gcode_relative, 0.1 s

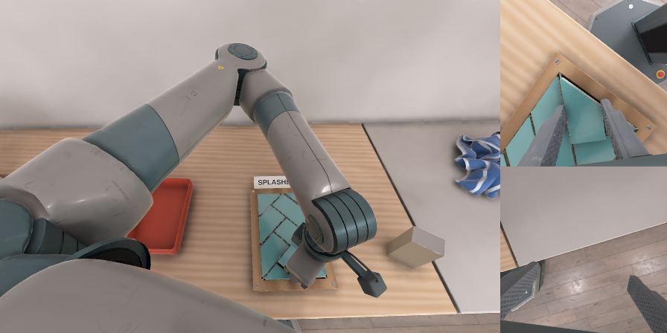R 446 -581 270, 0 0 -100, 0 -100 0, 128. L 283 -31 44, 1 0 -100, -94 34 -1, 50. Base. Head 24 52. Camera 123 27 576, 56 25 -79, 41 -91 0

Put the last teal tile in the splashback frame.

T2 G91 G1 X0.2 Y0.1 Z-2.7 A0.0 B0.0 C0.0 S40.2
